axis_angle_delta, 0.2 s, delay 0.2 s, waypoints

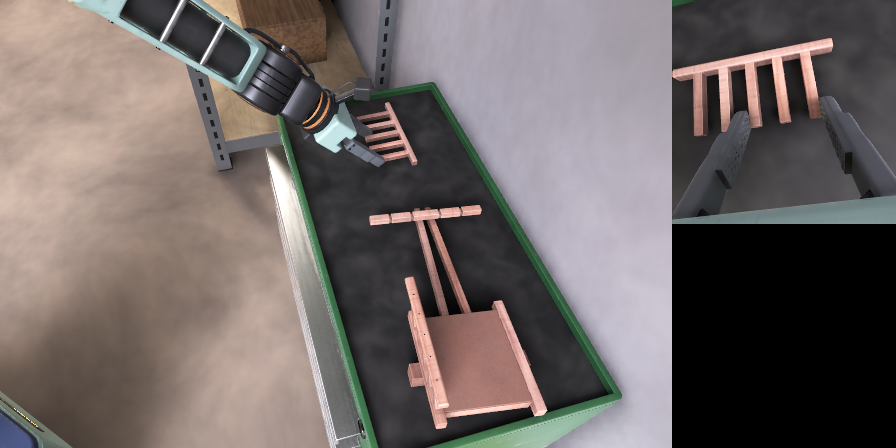R 730 -312 10, 49 -49 -73, -71 -71 0, 58. Camera 202 -554 584, 51 30 -81, 51 -86 -1

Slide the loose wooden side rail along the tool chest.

position: -1.0 0.5 0.4; rotation: 0.53 0.08 -0.85 0.6; gripper: 5.0
